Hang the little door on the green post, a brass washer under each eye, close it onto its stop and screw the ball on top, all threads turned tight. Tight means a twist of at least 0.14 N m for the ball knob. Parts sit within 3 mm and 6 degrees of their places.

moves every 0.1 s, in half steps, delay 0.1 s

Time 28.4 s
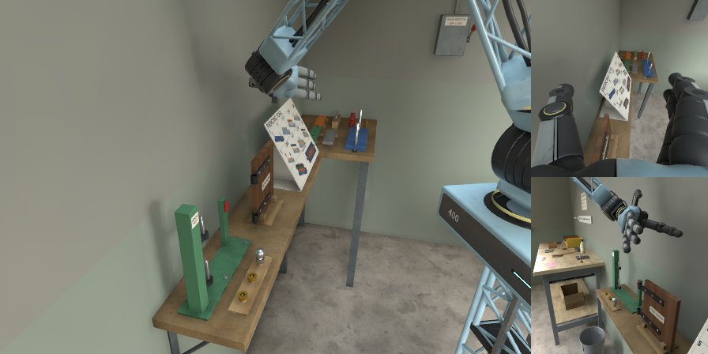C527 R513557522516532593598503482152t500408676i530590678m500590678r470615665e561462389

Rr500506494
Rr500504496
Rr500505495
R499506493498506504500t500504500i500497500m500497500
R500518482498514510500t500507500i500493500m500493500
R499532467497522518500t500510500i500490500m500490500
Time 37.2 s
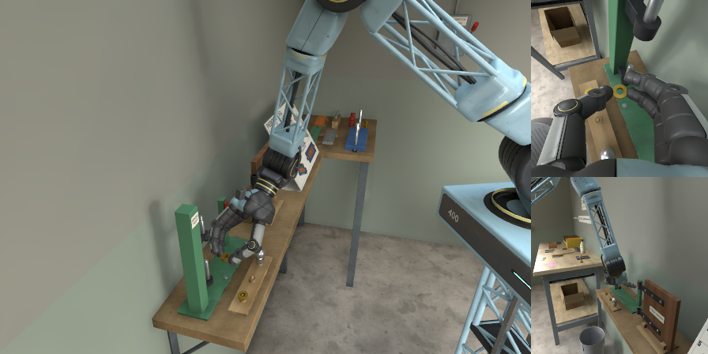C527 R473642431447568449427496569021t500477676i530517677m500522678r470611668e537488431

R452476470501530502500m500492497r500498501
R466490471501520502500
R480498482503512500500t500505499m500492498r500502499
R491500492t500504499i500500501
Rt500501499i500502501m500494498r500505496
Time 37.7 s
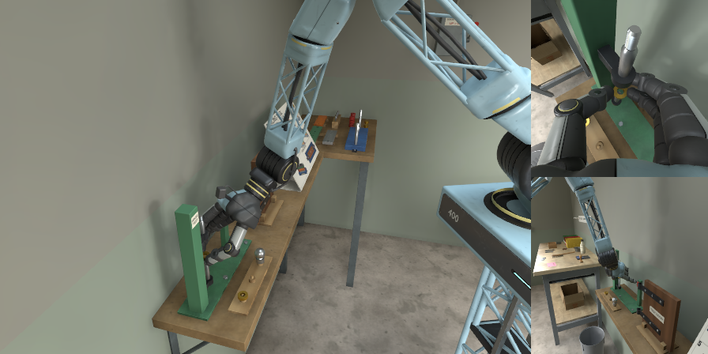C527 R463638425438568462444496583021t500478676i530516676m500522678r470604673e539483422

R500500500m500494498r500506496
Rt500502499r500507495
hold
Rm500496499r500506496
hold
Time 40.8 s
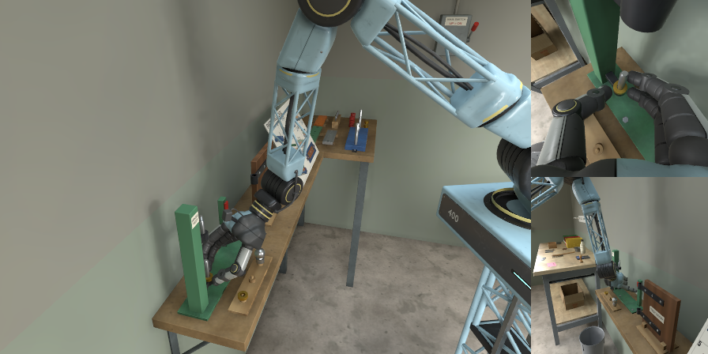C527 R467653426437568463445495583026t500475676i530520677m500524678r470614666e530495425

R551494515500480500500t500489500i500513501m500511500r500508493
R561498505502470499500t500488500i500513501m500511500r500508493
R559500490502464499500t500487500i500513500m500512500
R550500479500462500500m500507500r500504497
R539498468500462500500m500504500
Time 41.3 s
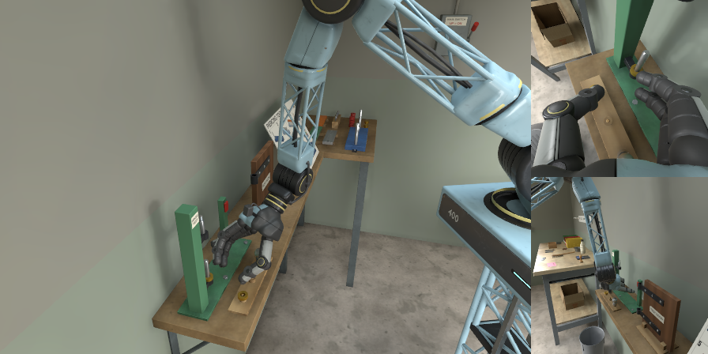C527 R480652427446569451429494570056t500460676i530538678m500539678r470623658e533493431

R529500466499462498500
R520500468499468498500t500499500
R515502477499476498500
R508500488e492506491
R503500495
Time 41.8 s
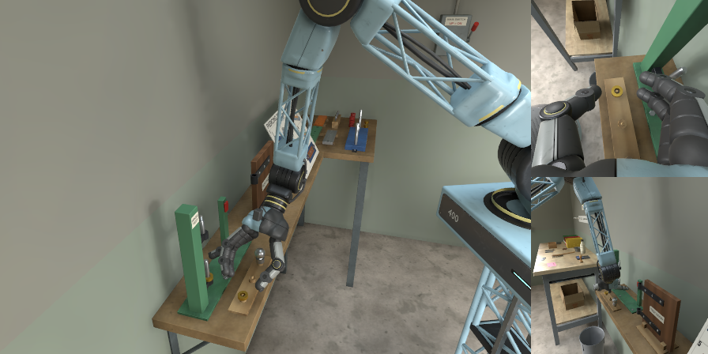C527 R486652420461568438413495549061t500457676i530541678m500541678r470625657e532494430

hold
R502500499
hold
hold
hold
R499506498t500504500i500497500m500496500
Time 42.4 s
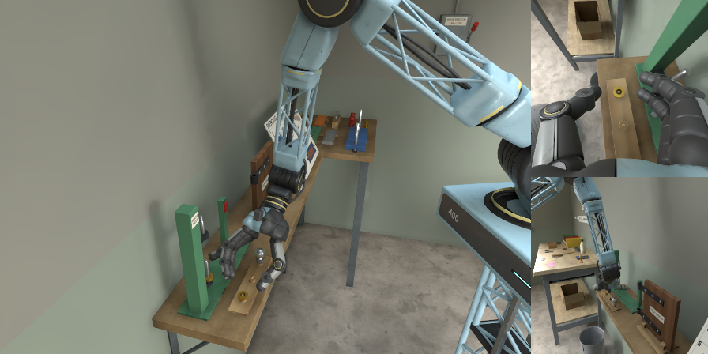C527 R487652419461568438413495549061t500457676i530541678m500541678r470625657e531495429

R496512495t500507500i500493500m500493500
R495520494t500510500i500490500m500490500
R494524492t500512500i500489500m500488500
R494528492t500512500i500488500m500488500
R492530491t500512500i500488500m500488500
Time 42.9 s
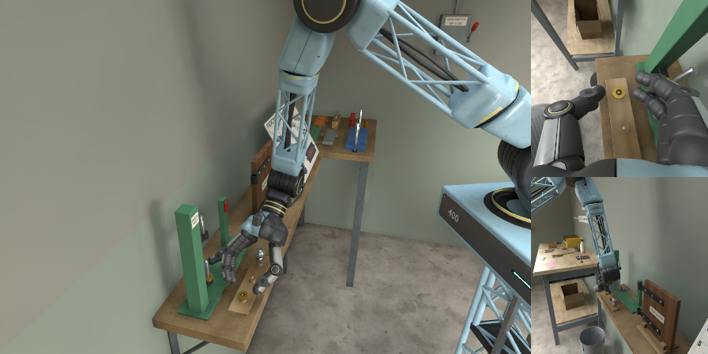C527 R486655418462568438413495549043t500465676i530532678m500532678r470625657e529498430

R495526494t500511500i500490500m500494500
R499520496t500506500i500495500m500494500
R502514499t500501500i500499500m500498500
R500510500t500503498i500498499m500495498r500498501
R500508500t500506497i500496498m500492497r500494505
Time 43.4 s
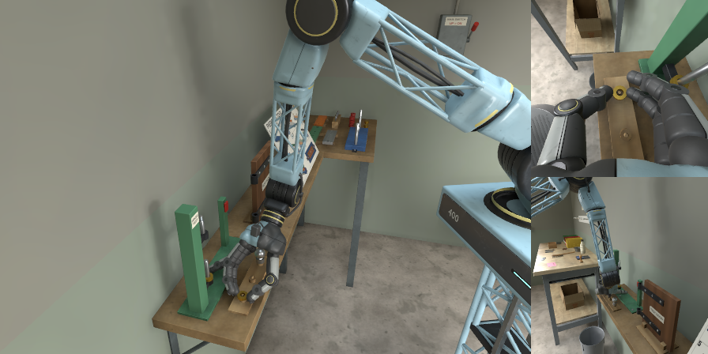C527 R485661417462568438413495549022t500477676i530520678m500522679r470625657e526503431

R500504500m500493498r500493506
Rt500507498i500497499r500492506
Ri500498500m500493498r500492506
Rr500492506
Rr500492505
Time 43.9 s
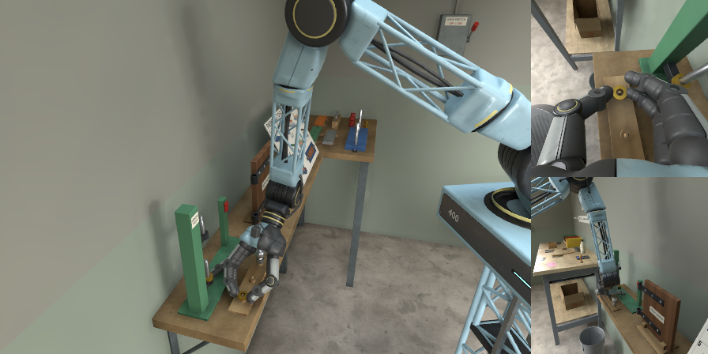C527 R485662417461568438413495549020t500478675i530517676m500521678r470617663e526503431

hold
Ri500499500m500492498r500492505
Rr500492505
hold
Rm500491497r500492505
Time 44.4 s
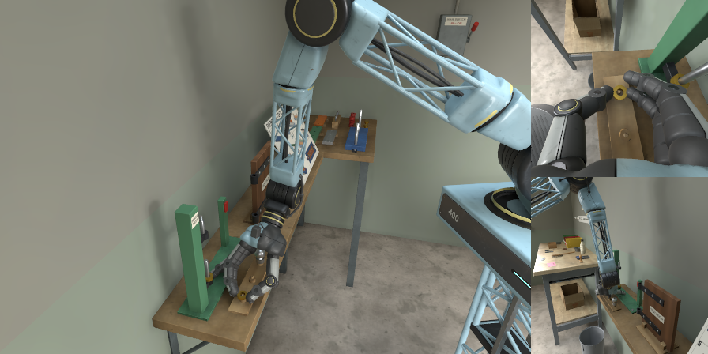C527 R485662417461568438413494549020t500478675i530515676m500521679r470612666e526503431

R502496499
R502484499
R500464500497502500500r500492505
R496442508496506501500m500490497r500492505
R494422518495514504500r500492504e540440495
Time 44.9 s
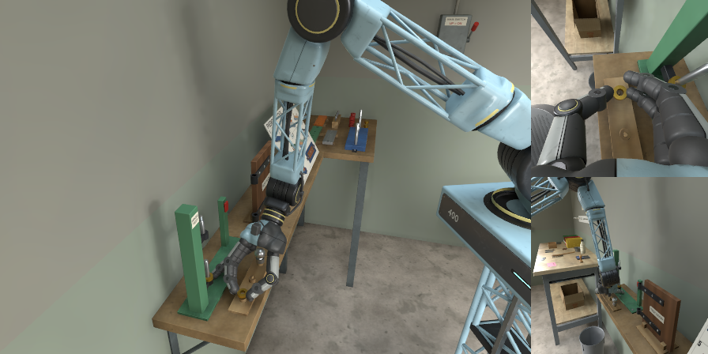C527 R485659417461568438413494549020t500478675i530515676m500521679r470605671e528500430

R492406528495524507500t500504499i500501500m500492497r500492504e552428494
R488396533495528507500t500502500i500503501m500494498r500498501e563422492
R485394535494530505500r500504498
R482394535494528505500t500503499r500506497
R477392532495526504500t500505499i500499500m500493498r500504498
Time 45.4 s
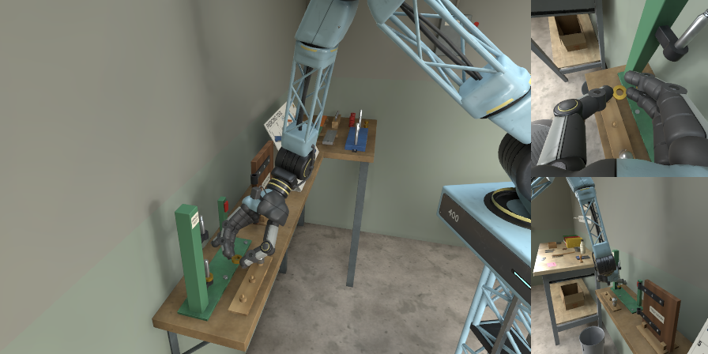C527 R482636424446564445424493565020t500477676i530517677m500521679r470598675e541482429

R468394524497524500500r500499501
R456398510499522496500t500506498m500492497r500496502
R445414493502520493500t500506498i500498499m500491497r500494503
R437434480506516492500t500507498
R441462476506512492500t500506498r500496501
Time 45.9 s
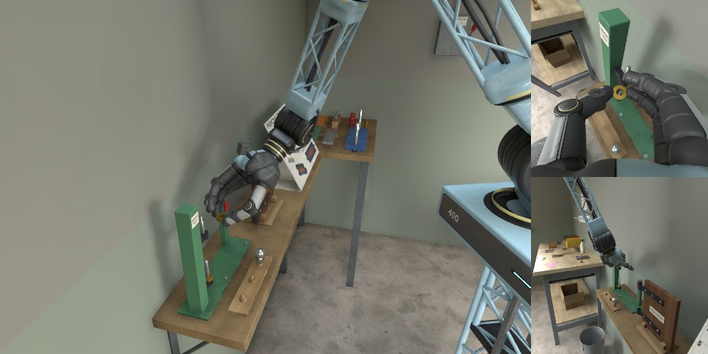C527 R473610429437564456440495579020t500478676i530516677m500521678r470599675e559465421

R457482479505506493500r500498501
R475496489502504496500
R489498496t500505499i500501501m500492498
Rt500503499i500502501m500493498r500503499
Rt500502499i500503501m500494498r500508496
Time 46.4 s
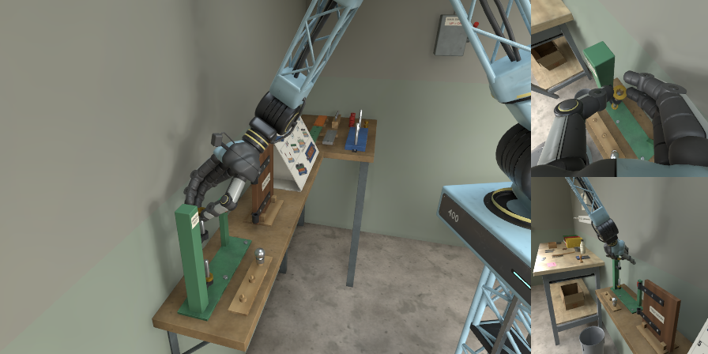C527 R463605425438568462444495583020t500478676i530515676m500521679r470595676e561463414

Rr500510495
Rr500509495
Rr500507496
hold
Rt500504499i500499500m500494498r500502499
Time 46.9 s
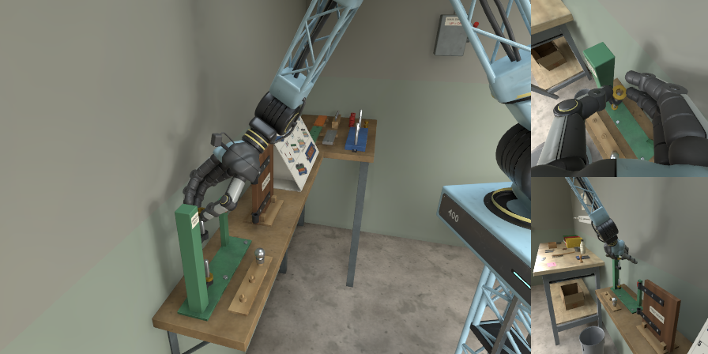C527 R463605425437568462444495583020t500477676i530518677m500521678r470606670e561463414

R500502500
R499508498r500499500
R500514497
R500518497
R500520500
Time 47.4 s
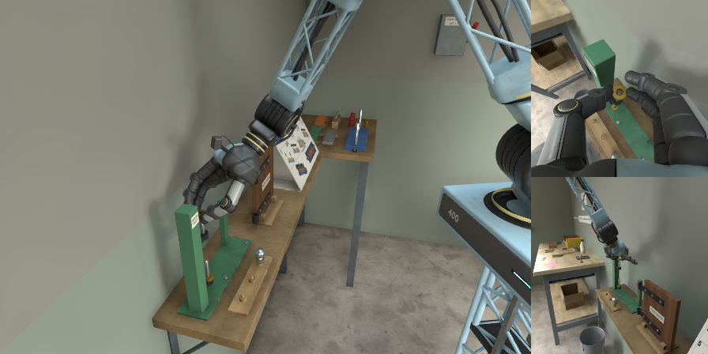C527 R463607425438568462444495583020t500477676i530517677m500521678r470607670e560463415

R500526500
R500534500
R500540500
R500540500
R500532500
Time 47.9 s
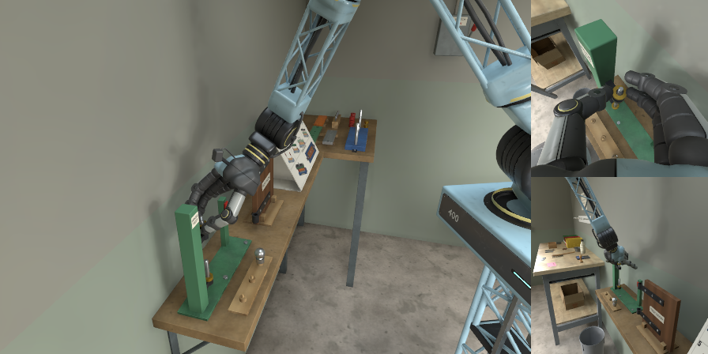C527 R463615425438568462444495583020t500477676i530517677m500521678r470607669e555467416

R500522500
hold
hold
Rm500493498
Rr500499501
hold
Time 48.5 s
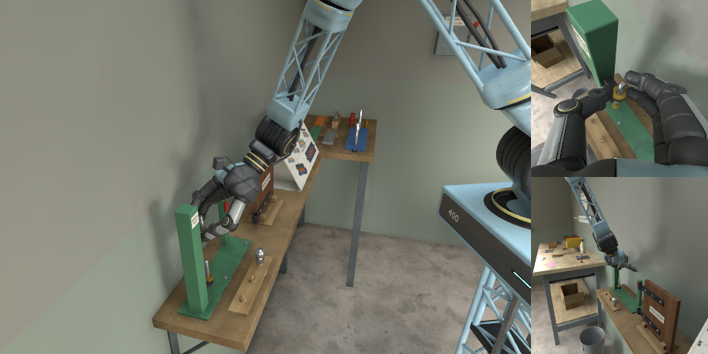C527 R463619425438568462444495583020t500477676i530517677m500521678r470607669e552470417

Rt500500501i500504502m500497500r500498502
Rt500482506i500521506m500514504r500494503
Rt500459508i500535507m500531506r500489505
Rt500444502i500554503m500553503r500486506
R500500500t500448496i500546498m500547499r500489505
Rt500463492i500531496m500532496r500494503
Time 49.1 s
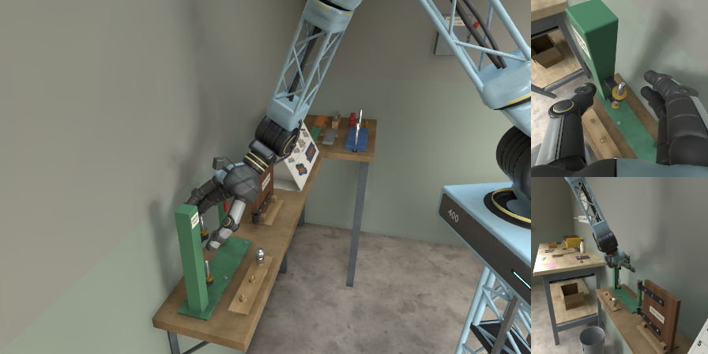C527 R463619425438568462444495583100t500436683i530561685m500559685r470595676e552470417

Rt500479494i500522494m500522495
Rm500514496
Rm500509497
R507498505t500501499i500499499m500499498r500496500
R519494510t500506499i500493499m500494499r500492500
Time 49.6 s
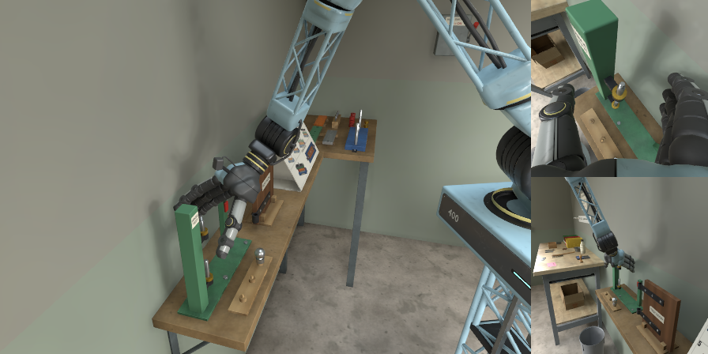C527 R463619425438568462444495583152t500408677i530589679m500589679r470591678e552470417

R529490523t500509499i500490499m500490499r500490500
R536486535501496502500t500510499i500490500m500490500r500490500
R540484555500492503500t500509500i500490500m500490500r500490500e513494523
R540480581500484503500t500508500i500490500m500490500r500489500
R537476602498480501500t500507500i500489500m500489500r500489500
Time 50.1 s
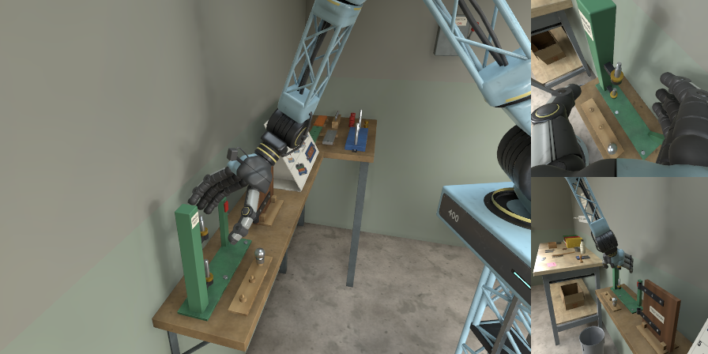C527 R471616433438567460442494581130t500421676i530574678m500574678r470575678e555468420

R536476613500476500500t500507500i500489500m500489500r500489500
R533474615499476498500t500507499i500488500m500489500r500489500
R531474617499476498500t500507499i500488500m500489500r500489500
R530474618499476498500t500508500i500488500m500488500r500488500
R530478618499476498500t500509500i500489500m500488500r500488500e487536560
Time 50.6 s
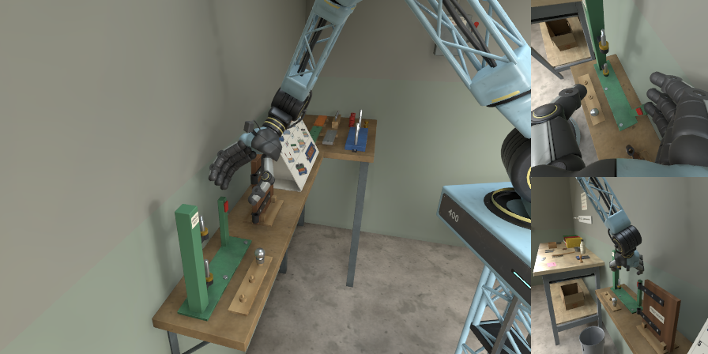C527 R480609461447567448426494567103t500431676i530557678m500558678r470558678e556471434

R528478616499476498500t500510500i500489500m500488500r500488500e485540561
R530480615499476498500t500510500i500489500m500488500r500488500e485544564
R528480616499478498500t500511500i500490500m500490500r500489500
R530482618499478498500t500510500i500495500m500495500r500495500
R528482616500476497500t500510500i500496500m500497500r500496500
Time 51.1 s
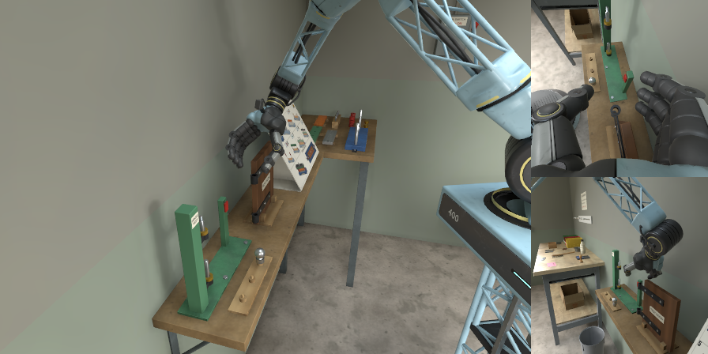C527 R488604490460567438414496551073t500445676i530541678m500541678r470541678e553481450

R528482616499476496500t500511500m500498500
R525482609499476496500t500506500i500499500m500499500r500499500e492568572
R524484599499478496500t500502500i500497500m500497500r500497500e492568566
R517486577499482498500t500501500i500499500m500499500r500499500e496556552
R512490552499490498500t500504500
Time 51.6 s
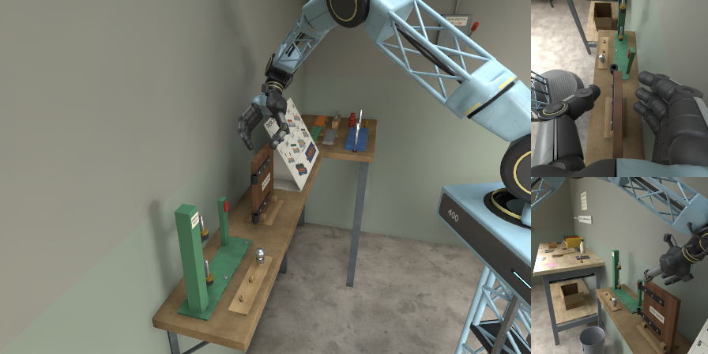C527 R495599517476568431405499533061t500454676i530538678m500538678r470538678e552497468

R506494529499494498500t500503500i500499500m500499500
Rt500506499i500498499m500498499r500498499
Rt500502500i500501500m500501500r500501500
Rt500502500i500501500m500501500r500501500
R500500500
hold
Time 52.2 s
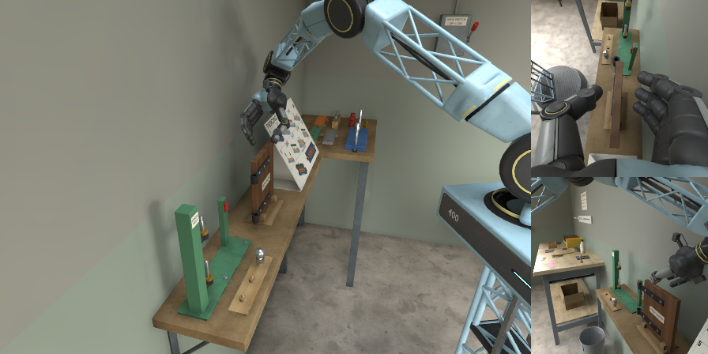C527 R496598522479568430404500529056t500459676i530538678m500538678r470538678e552503474

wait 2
R502512499t500504500i500497500m500497500r500497500
R502526499t500507500i500493500m500493500r500493500
R503542497t500510500i500490500m500490500r500490500
R502550496t500512500i500488500m500488500r500488500
R503554495500502500500t500512500i500488500m500488500r500488500
